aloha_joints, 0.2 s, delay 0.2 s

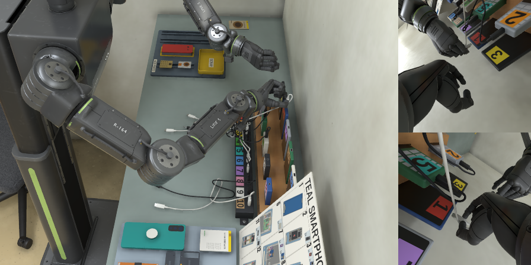R joints 55 15 -76 81 -12 -21 -10, 648 89 187, 97 7 -23, -7 100 2, 1, tips 15 28 91, 16 47 92, 6 37 55, -9 35 49, -18 34 44. L joints 76 61 -103 111 -39 -32 35, 613 210 233, 96 23 -14, -23 97 0, 6, tips 14 -26 90, 15 -53 92, 5 -37 62, -9 -34 55, -18 -32 50. Torso joints 792. Base. Camera 492 -991 1109, -7 70 -71, 99 11 0
[1.321, 1.061, -1.792, 1.929, -0.685, -0.560, 0.606, 0.07, 0.014, -0.026, 0.090, 0.015, -0.053, 0.092, 0.005, -0.037, 0.062, -0.009, -0.034, 0.055, -0.018, -0.032, 0.050, 0.966, 0.268, -1.323, 1.406, -0.211, -0.369, -0.182, 0.01, 0.015, 0.028, 0.091, 0.016, 0.047, 0.092, 0.006, 0.037, 0.055, -0.009, 0.035, 0.049, -0.018, 0.034, 0.044, 0.792, 0.000, 0.000, 0.000]

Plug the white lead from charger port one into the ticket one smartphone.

[1.321, 1.061, -1.792, 1.928, -0.685, -0.560, 0.607, 0.07, 0.014, -0.026, 0.090, 0.015, -0.053, 0.091, 0.005, -0.037, 0.062, -0.009, -0.034, 0.055, -0.018, -0.033, 0.049, 0.952, 0.265, -1.314, 1.393, -0.231, -0.348, -0.182, 0.01, 0.015, 0.033, 0.088, 0.017, 0.042, 0.090, 0.006, 0.037, 0.055, -0.009, 0.035, 0.049, -0.018, 0.034, 0.045, 0.792, 0.000, 0.000, 0.000]
